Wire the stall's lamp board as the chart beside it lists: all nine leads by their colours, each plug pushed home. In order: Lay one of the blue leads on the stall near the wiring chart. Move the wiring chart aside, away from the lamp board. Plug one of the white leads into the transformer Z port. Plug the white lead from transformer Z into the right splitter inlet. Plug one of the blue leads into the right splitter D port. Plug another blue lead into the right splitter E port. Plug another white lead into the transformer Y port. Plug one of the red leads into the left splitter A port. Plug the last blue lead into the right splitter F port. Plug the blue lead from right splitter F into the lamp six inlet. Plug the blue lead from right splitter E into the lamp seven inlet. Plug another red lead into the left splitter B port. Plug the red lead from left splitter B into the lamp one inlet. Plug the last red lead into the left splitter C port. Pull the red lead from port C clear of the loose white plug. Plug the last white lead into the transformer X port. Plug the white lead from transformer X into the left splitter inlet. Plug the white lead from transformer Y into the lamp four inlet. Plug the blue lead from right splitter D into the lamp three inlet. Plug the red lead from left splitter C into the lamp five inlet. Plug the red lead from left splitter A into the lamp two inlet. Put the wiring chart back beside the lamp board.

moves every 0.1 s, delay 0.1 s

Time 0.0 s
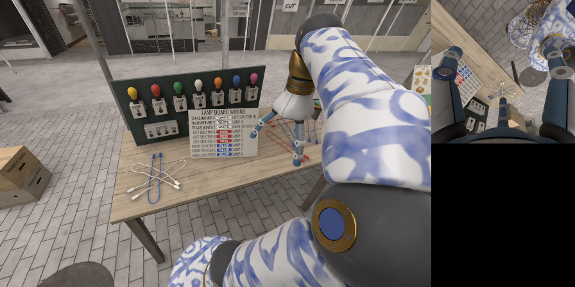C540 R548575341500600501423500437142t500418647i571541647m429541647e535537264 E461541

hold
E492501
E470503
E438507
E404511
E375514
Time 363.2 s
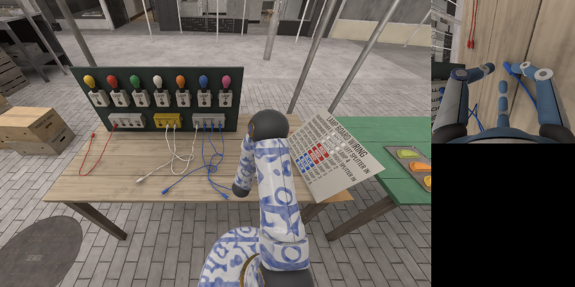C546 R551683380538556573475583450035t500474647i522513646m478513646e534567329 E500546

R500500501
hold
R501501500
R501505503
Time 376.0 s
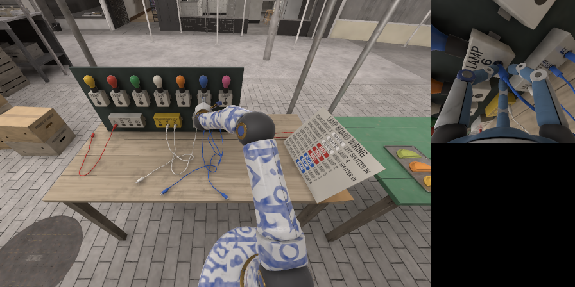C546 R485628448497532595501595468018t500483647i515508647m485509646e526569329 E500546

Ri496498500m504498500
Ri499500500m504498500
Rt500506498i493496497m506496497
Rt500517492i480489487m519489487
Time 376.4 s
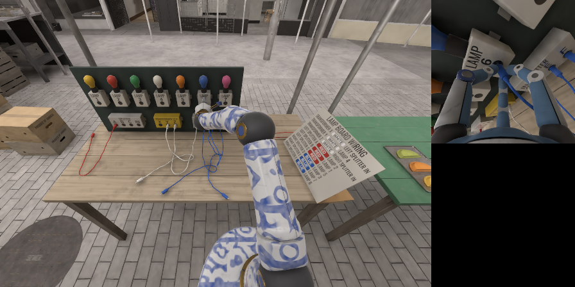C546 R485628448497532595501595468015t500482647i513507647m488507647e526569329 E500546

Rt500521489i474486482m524486482
Ri476487482
R500500500499501500500i477487483
R500499501494502499500t500521488i474486480m526486480
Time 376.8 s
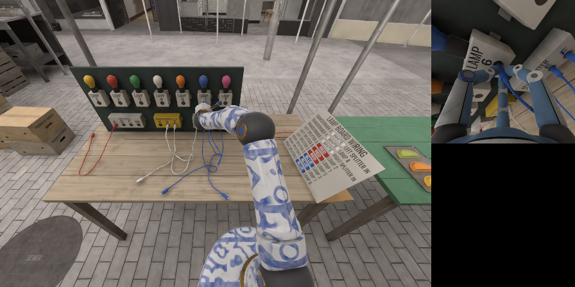C546 R485628448498533594501594467011t500485646i511506646m489506646e525569329 E500546

R499498502490503499500t500524486i471484477m529484477
R499498505492502500500t500526484i469483474m531483474
R499500509
R500501512m531482473
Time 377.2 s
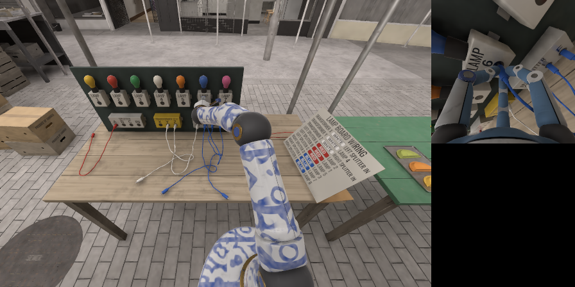C545 R484627450500541591500591459010t500486645i511507646m490507646e523569329 E500546

R501502514t500524485
R501502513499500500500
R501502508498500500500
R501503503499500500500
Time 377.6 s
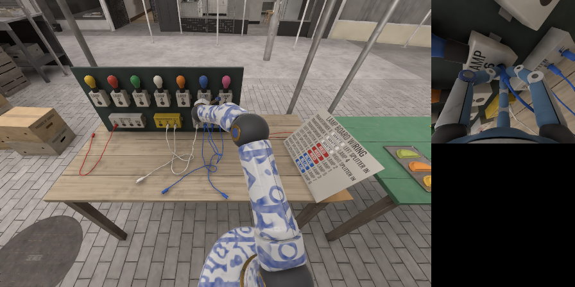C545 R484626451500542591500591458010t500487644i511508645m490508645e522570330 E500546

R501503499501500500500
R501503498
R501502500501500500500
Rm530482474
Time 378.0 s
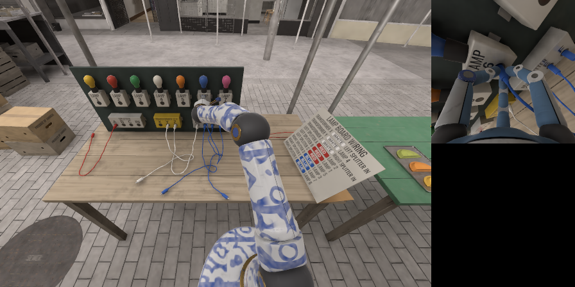C546 R484627450500540592500592460010t500486645i511507645m490507645e522569329 E500546

hold
Rt500519489i475486482m524486482
Rt500507497i491495495m509495495
Rt500499500i501500500m499500500
Rt500499500i501501500m499501500
Rt500499500i501501500m499501500
Rt500499500i501501500m499501500
R500501500t500495500i506504500m494504500
Rt500490500i508504500m492505500
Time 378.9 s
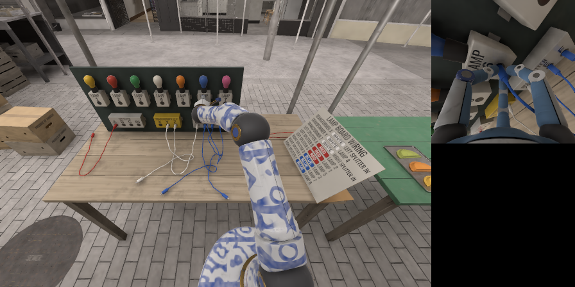C546 R485627450500540591500591460017t500482646i513508646m487508646e522569329 E500546

Rt500489500m493504500
Rt500495501i504502501
R500499499
R500497495t500499502m499500501
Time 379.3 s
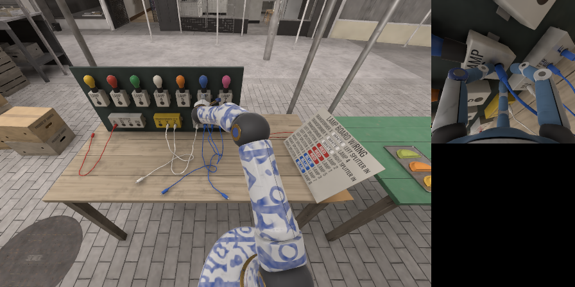C546 R484627450500541591500591459033t500474645i521512646m480513646e522569329 E500546

R500493489i501501500m498500501
R500486477
R501482467t500501500m499500500
R501479462
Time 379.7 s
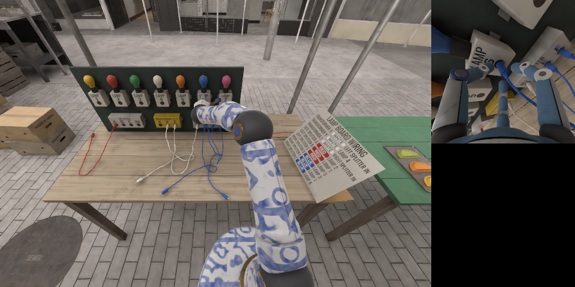C546 R484623443500540592500592460036t500473647i522513647m478513647e524561322 E500546

R501480464
R501488477
hold
hold
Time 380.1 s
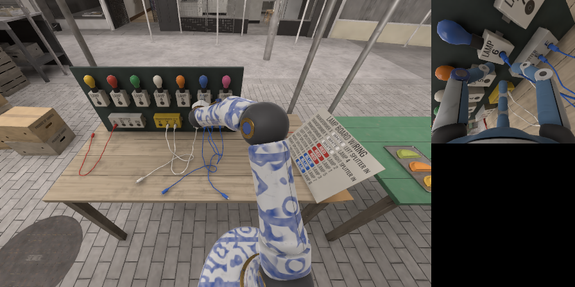C545 R485617431500540592500592460035t500474647i522513647m478513647e525553316 E500546

R500500501
hold
R502498501500503500500
R508496503502510502500
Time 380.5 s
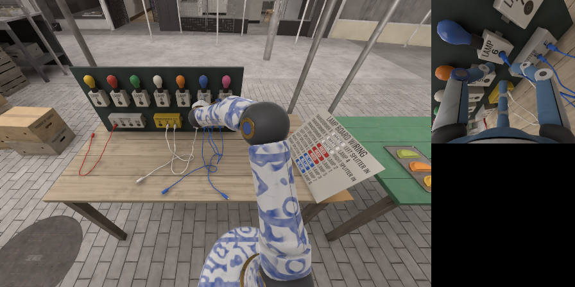C546 R485617431501541591499591459035t500474647i522513647m478513647e525553315 E500546

R514493502503520503500
R520491496503530504500e474509501
R521492484503538505500e464511498
R517494467501542505500e459513496
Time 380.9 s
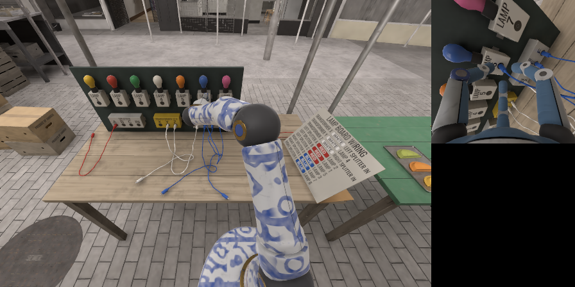C546 R493613430533538587479592468036t500474647i522513647m478513647e516556315 E500546

R508498451498543504500e457514493
R497500439495540504500e458514490
R488501435493534503500e462514489
R485501442493526502500e469512490
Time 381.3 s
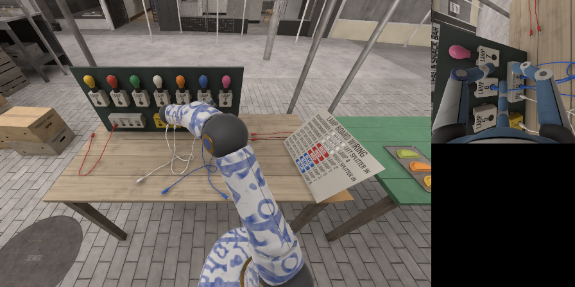C546 R495613406569545556458589481036t500474647i522513647m477513647e500560311 E500546

R487501458494518501500e478510494
R492500478496510500500
R497501492
hold
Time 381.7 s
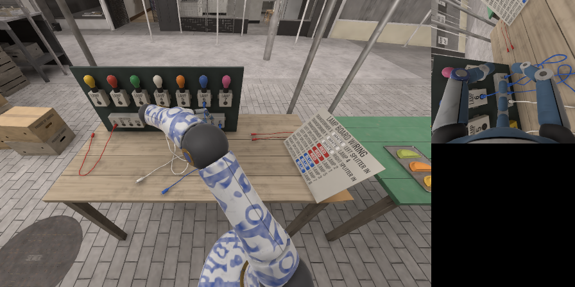C546 R491614395577548542454587483036t500474647i522513647m477513647e495563309 E500546

hold
R501499500
R502503499500502501500
R505519495499508503500
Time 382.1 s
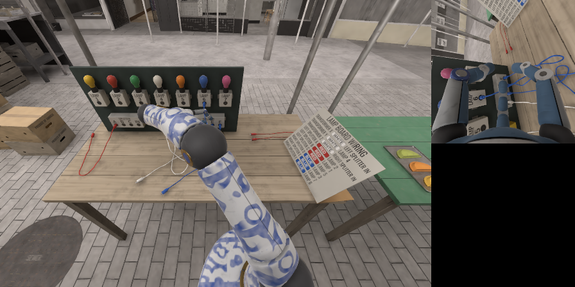C546 R492614394577549541454587483036t500474647i522513647m477513647e495563310 E500546

R509546485498518507500
R514572473497531509500e491534522
R516589460496542509500e490547528
R513594449496548507500e493554531
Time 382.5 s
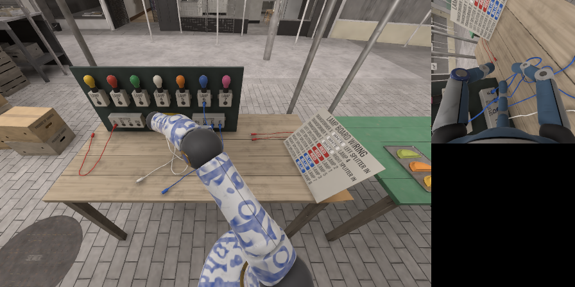C546 R497641383581558507441581502036t500474647i522513647m477513647e491576318 E500546

R509588445495549503500e497556528
R504573447495545499500e500553524
R500553458495535497500e503543518
R499531473496522497500e504527510
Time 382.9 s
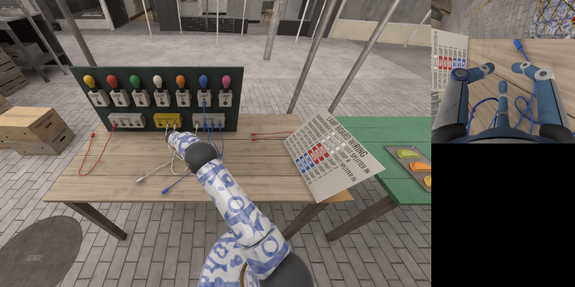C546 R498674359569557454454582532036t500474647i522513647m477513647e491596327 E500546

R500513488498511499500
R500503496
hold
hold
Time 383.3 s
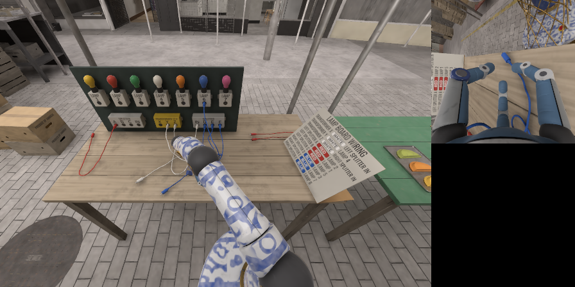C546 R498675358566556450456583534036t500474647i522513647m477513647e491599328 E500546

R512507492500501500500
R523514483500503500500
R529516478500504500500
R527515480500504500500
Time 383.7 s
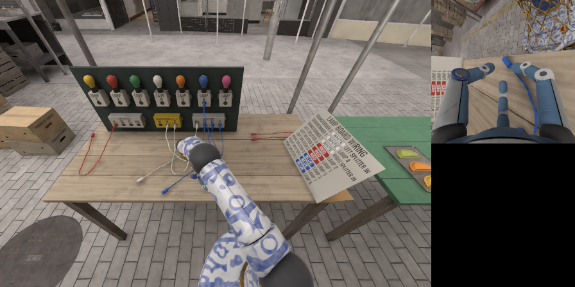C546 R506680352564556447457583536036t500474647i522513647m477513647e493594328 E500546

R517510488
R506503496
hold
hold
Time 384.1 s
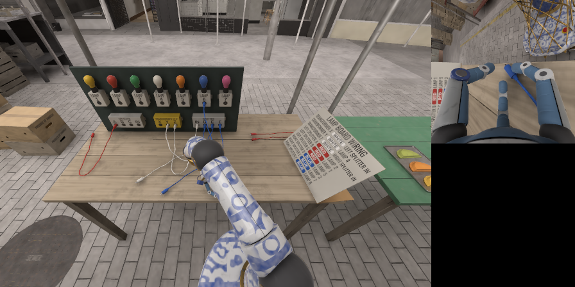C546 R510683349563556446458583536036t500474647i522513647m477513647e495593329 E500546

R503506498500501501500
R506512496500502500500
R505513497
R502512499
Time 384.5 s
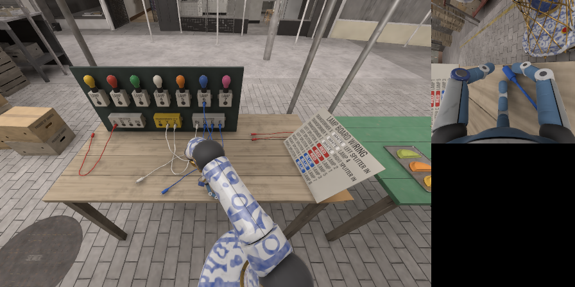C546 R511686348562556445459583537036t500474647i522513647m477513647e495594329 E500546

R500511500
R500512499
Rt500506500i496502501m505502501
R502507498
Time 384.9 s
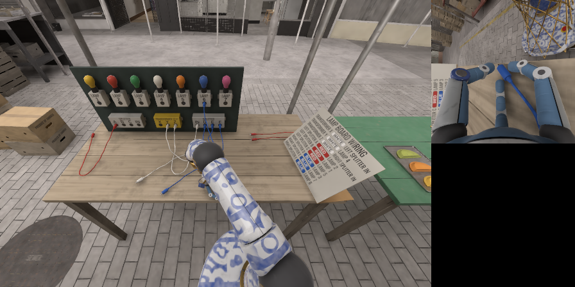C545 R511689348562556445458583538030t500475647i521504645m477504645e495597330 E500546

Rt500506500i495506502m506506502
Rt500506500i495506502m506506502
Rt500506499i494506501m507505501
Rt500506500i494505501m507505501
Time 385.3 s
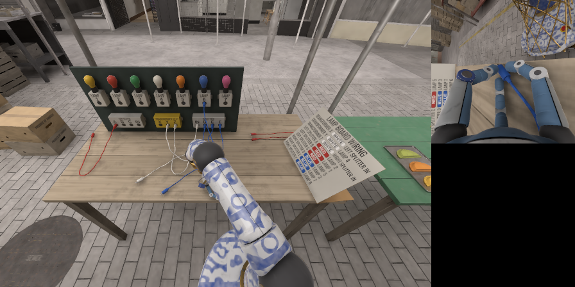C546 R511689348562556445458583538019t500484647i518501645m482501646e495597330 E500546

Rt500501500i493505501m507505501
Rm507504501
Ri498507501m507504501
Rt500505498i495505499m505505499
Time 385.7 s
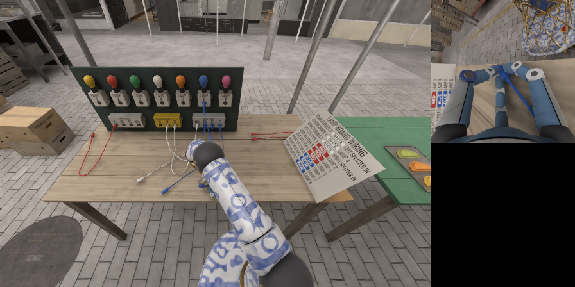C546 R511689348562556445458583537013t500485647i515501646m487501646e495597330 E500546

Rt500508497i492504498m507504497
Rt500507497
R501500499t500506498m506503498
R501492499i493503498
R501481500
R500468500i494499498m507499498
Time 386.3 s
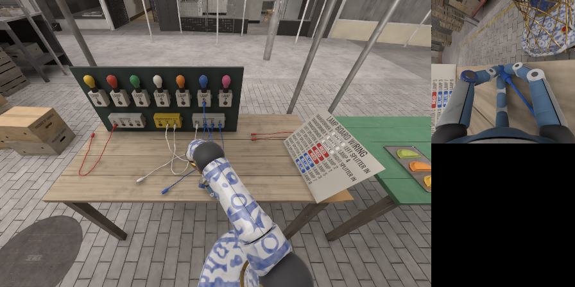C546 R512687347562556445458583537011t500488646i514505646m487504646e495594329 E500546

R500461500m507498497
R500458500i493498497
R500458500t500501499m508498496
R499459501m507498497
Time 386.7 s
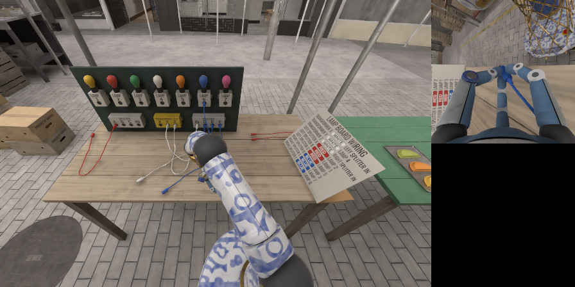C546 R512669348562556445458583538011t500489645i514505646m487504647e497581325 E500546

R500469500
R500484500t500501500
R500496500499500500500
Rm507498496
